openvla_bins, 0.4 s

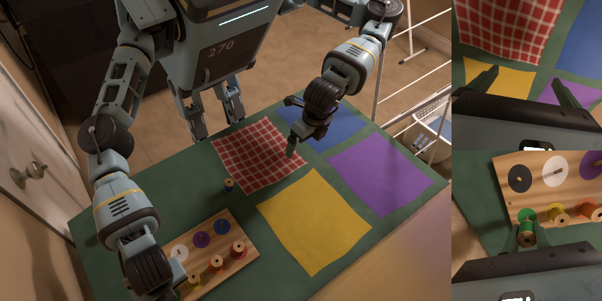R -141 340 705, 0 59 81, 80 -48 35, 29. L 239 -17 900, 0 58 81, 82 -46 33, 110. Base. Camera 1645, 0 -58 -81

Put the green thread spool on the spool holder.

129 129 130 128 128 128 62 128 128 128 128 128 128 255 128 128 128
